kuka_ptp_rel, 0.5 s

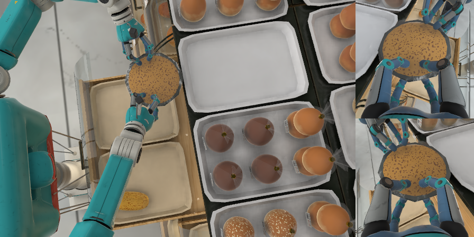R joints 128 24 -114 89 139 -6 132, 482 156 440, 32 74 -59, 48 -67 -57, 35, tips 0 -19 119, 20 0 119, 0 29 124, -27 0 123. L joints 50 74 -25 97 -62 74 -84, 486 290 441, 24 -71 -66, -52 -67 54, 37, tips 0 22 121, 22 0 121, 0 -29 123, -26 0 123. Torso joints 677. Camera 530 -70 1310, 4 17 -98, 99 -17 1

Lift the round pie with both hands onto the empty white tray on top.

R: PTP_REL {A1 -8.67, A2 -1.99, A3 7.64, A4 -19.04, A5 0.33, A6 -13.63, A7 -8.80}
R: GRIP(20.2)
L: PTP_REL {A1 15.12, A2 -13.11, A3 -6.57, A4 -24.46, A5 -5.42, A6 7.86, A7 -8.60}
L: GRIP(22.5)
L: SET_middle({middle_x 0.0, middle_y 0.2, middle_z -1.1})
L: SET_ring({ring_x 1.2, ring_y 0.0, ring_z -1.1})
SET_torso({t1 -1.0})
